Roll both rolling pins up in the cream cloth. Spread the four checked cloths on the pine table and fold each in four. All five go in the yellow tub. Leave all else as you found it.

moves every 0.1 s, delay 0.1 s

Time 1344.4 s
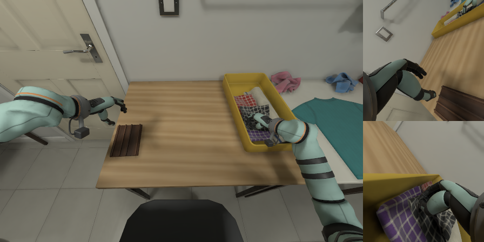C554 R579630337491596526467472590000t514541598i518549602m504550602e602613235 L442593322509599514449517415044t513489605i518433605m503432605e366560254 E500546

R501499497t502512495
R501499497t502514493i499484494m500494499
R502499497t503515492i500483493m500493498
R502499497t503516491i499482492
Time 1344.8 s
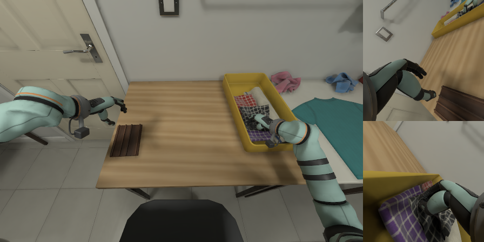C554 R580631336491596526467472590000t513541599i517548603m503548602e602613234 L442593322509599515449517415044t513489605i518433605m503432605e366560254 E500546

R501499497t503516491m501493498
R501499498t503516491i494486493m501493498
R501499498i495485493
Ri495484492m500492497e503497500
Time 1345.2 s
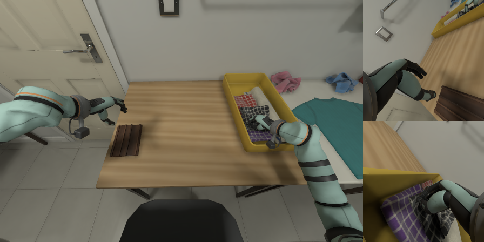C554 R580631335491596526467472590000t513544598i521544603m504546603e603613234 L442593322509599515449517415044t513489605i518433605m503432605e366560254 E500546

Rt504517490
Ri497482491m501491496
hold
hold
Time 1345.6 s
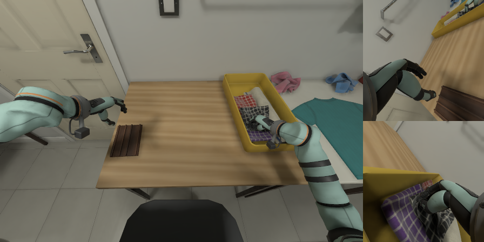C554 R581631335491596526467472590000t512544599i519545604m502546604e603612233 L442594322509599515449517415044t513489605i518433605m503432605e366560254 E500546

Ri498481490
Ri498480490
hold
Rt505518489
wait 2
Rm500491495
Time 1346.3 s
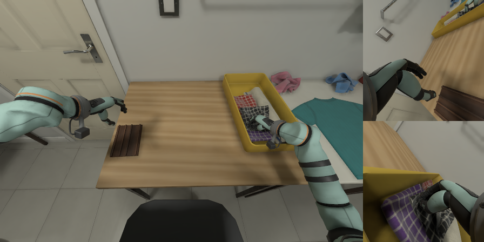C554 R581631335491596526467472590000t512543599i519545605m504545604e603612233 L442594322509599515449517415044t513489605i518433605m503432605e366560254 E500546

hold
hold
Rt505519489
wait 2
Rm502490495
Ri498479489
